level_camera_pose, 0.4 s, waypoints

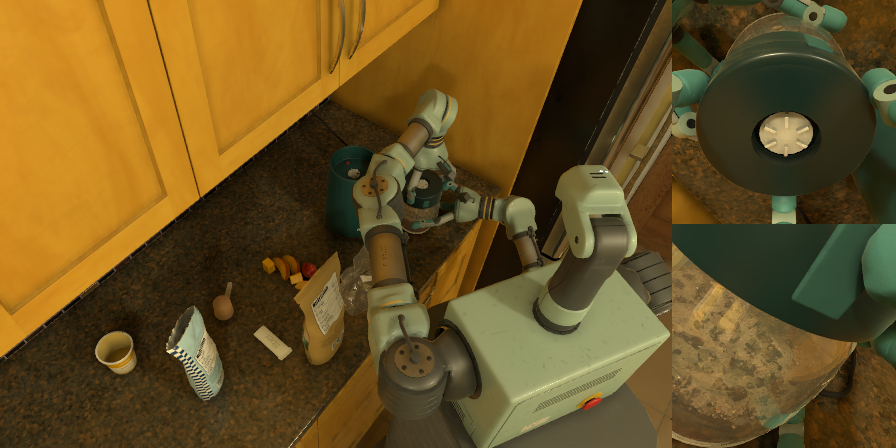R 240 1130 987, -94 16 31, 31 0 95, 102, tips 0 -92 141, 33 27 148, -33 26 148. L 226 1045 962, 0 100 0, -54 0 -84, 97, tips 0 58 147, 49 -27 146, -49 -28 146. Base. Camera 2105, 1 78 62, 100 -1 0
R560783497406516531531500595102t500500500i500500500m500500500 L556761491500600500446500416097t500500500i500500500m500500500 B500500500

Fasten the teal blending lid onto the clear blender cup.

R560783497406516531531500595087t500526510i491480496m509480496 L557762490500600500401500486082t500471496i461519490m538523491
